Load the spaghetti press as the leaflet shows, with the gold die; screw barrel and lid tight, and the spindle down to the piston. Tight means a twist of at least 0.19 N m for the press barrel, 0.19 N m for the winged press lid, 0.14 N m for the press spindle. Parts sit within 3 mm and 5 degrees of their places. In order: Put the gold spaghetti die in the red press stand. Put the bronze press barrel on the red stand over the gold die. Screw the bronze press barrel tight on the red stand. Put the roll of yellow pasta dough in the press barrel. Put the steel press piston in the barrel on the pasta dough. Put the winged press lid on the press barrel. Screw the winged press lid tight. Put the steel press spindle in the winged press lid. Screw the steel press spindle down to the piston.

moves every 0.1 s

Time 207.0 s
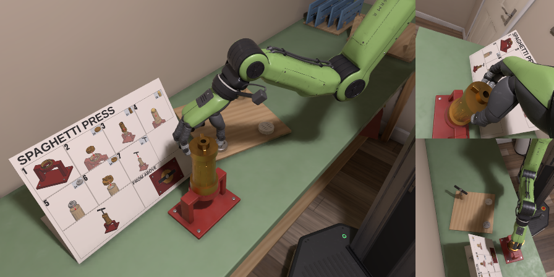C543 R497637388501600498403501474061t515506625i524583625m506581625r489542556e582615423

R500501500t500509500i499496500m500496500
Rt500501500i500501500m500500501
Rt500499500i500502500m500502500
Rt500497500i500503500m500503500
Rt500496500i500504500m500504499
Rt500492500i500510500m500511500r500499502
Rt500493500i500510500m500512500r500499505
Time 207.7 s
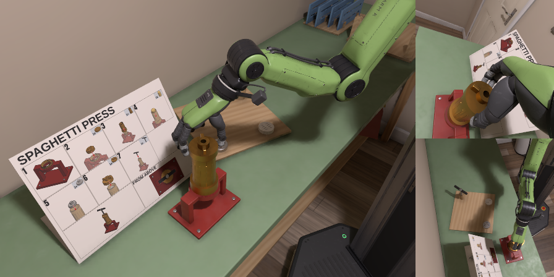C543 R497638388501600498403501474073t515500625i524589625m506587625r489542556e582615423

Rt500497500r501498506
Rr501498506
Rr500499505
R500497499
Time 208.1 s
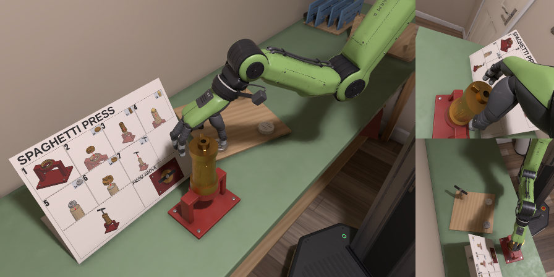C543 R497638388501600498403501474084t515497625i524596625m506596625r490540564e582615423

R500491499500500499500
R501484500501500498500r500500501
R501479501502500496500
R506478505503501495500
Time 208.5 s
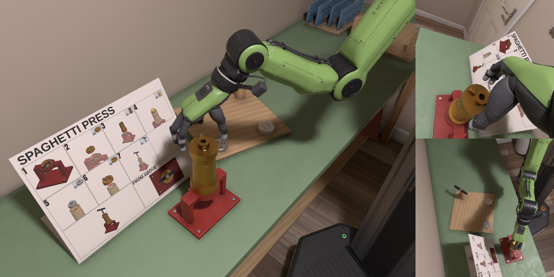C543 R497631389504600500404504474083t515497625i524596625m506596625r490540566e579613422

R516483513503502495500
R521490517502503497500
R520496515501504498500
R513499510
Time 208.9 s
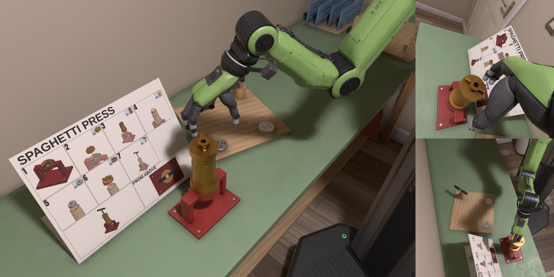C543 R505626395509600502403510478084t515497625i524596625m506596625r490540566e580614425

R505500504
hold
hold
hold
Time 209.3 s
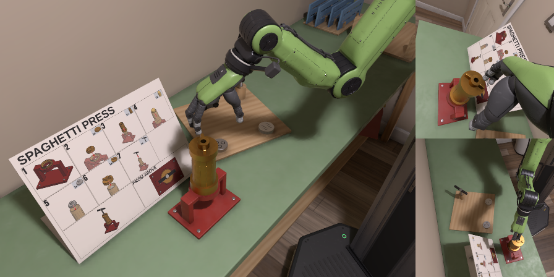C543 R506626396510599502403510479084t515497625i524596625m506596625r490540566e581615426

Rt505503500i500503499m500501500
Rt532521500i500512497m500510500r500499507
Rt554548487i502531486m500525498r499508533
Rt551572468i502540476m499543487r495549553
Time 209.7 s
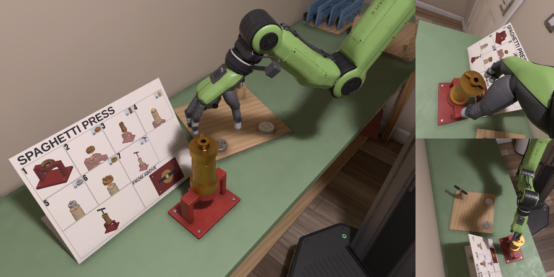C543 R506626396510599502403510479077t547516625i525610621m506608625r490538577e581615426

Rt518581454m498541482r493594532
Rt488564459r494592500
Rt479535478i501507493m499511491
Rt487511495i501503497m500502498
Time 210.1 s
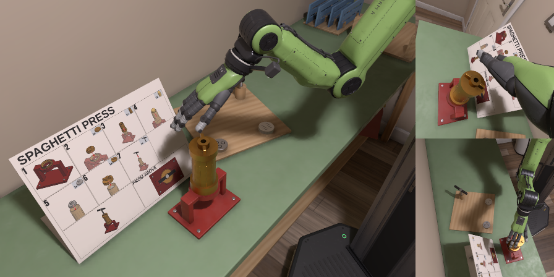C543 R506626396510599502403510479028t563601574i526640600m504648608r483637605e581615426

Rt496497507i501495506m500475515r501494505
Rt493489513i502483515m500420513r503446519
Rt485483517i502478517m501396473r506404493
Rt476481513i501476515m501423445r506412452
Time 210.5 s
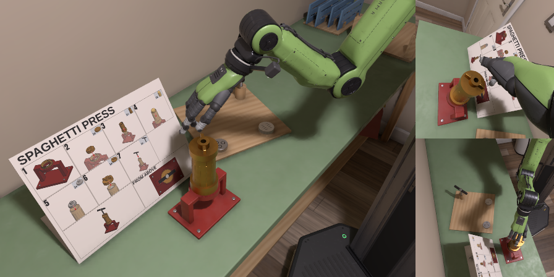C543 R506626396510599502403510479000t552593588i529627612m505569619r487583620e581615426

Rt481488507m501470450r503453443
Rt489493502i500492504r501491465
Rt498497501i500496502m500500493
Rt500497502m500501494r500501494
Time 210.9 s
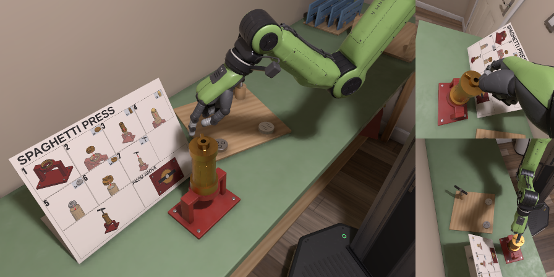C543 R506626396510599502403510479000t533580594i529611621m505539568r490537564e581615426

R500504500t500498501r500501495
R500511500t500498500
R500515500
R499515499t500500499
